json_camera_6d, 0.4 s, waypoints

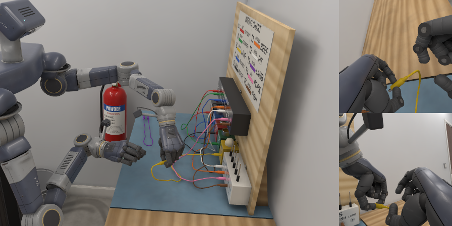R -84 151 1088, 90 40 16, 30 -32 -90, 11, tips 18 29 107, 18 66 108, 6 44 74, -10 40 66, -21 39 60. L -13 183 1111, -8 89 44, -35 -44 83, 0, tips 19 -36 106, 19 -56 107, 7 -45 63, -10 -43 56, -22 -42 51. Base. Camera 786, 7 -91 -41
{"right": {"position": [-0.084, 0.151, 1.088], "rotation": [0.305, -0.862, 0.405, 0.299, -0.317, -0.900], "gripper": 0.011, "thumb": [0.018, 0.029, 0.107], "index": [0.018, 0.066, 0.108], "middle": [0.006, 0.044, 0.074], "ring": [-0.010, 0.040, 0.066], "little": [-0.021, 0.039, 0.060]}, "left": {"position": [-0.013, 0.183, 1.111], "rotation": [-0.934, 0.087, -0.348, -0.349, -0.442, 0.826], "gripper": 0.000, "thumb": [0.019, -0.036, 0.106], "index": [0.019, -0.056, 0.107], "middle": [0.007, -0.045, 0.063], "ring": [-0.010, -0.043, 0.056], "little": [-0.022, -0.042, 0.051]}, "base": [0.000, 0.000, 0.000]}

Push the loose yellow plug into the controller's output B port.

{"right": {"position": [-0.084, 0.149, 1.091], "rotation": [0.305, -0.860, 0.409, 0.300, -0.321, -0.898], "gripper": 0.010, "thumb": [0.018, 0.030, 0.107], "index": [0.018, 0.066, 0.108], "middle": [0.006, 0.044, 0.075], "ring": [-0.010, 0.040, 0.066], "little": [-0.021, 0.039, 0.060]}, "left": {"position": [-0.013, 0.181, 1.115], "rotation": [-0.933, 0.085, -0.349, -0.350, -0.438, 0.828], "gripper": 0.000, "thumb": [0.021, -0.050, 0.099], "index": [0.022, -0.041, 0.097], "middle": [0.007, -0.045, 0.063], "ring": [-0.011, -0.043, 0.056], "little": [-0.022, -0.042, 0.051]}, "base": [0.001, 0.073, -0.001]}
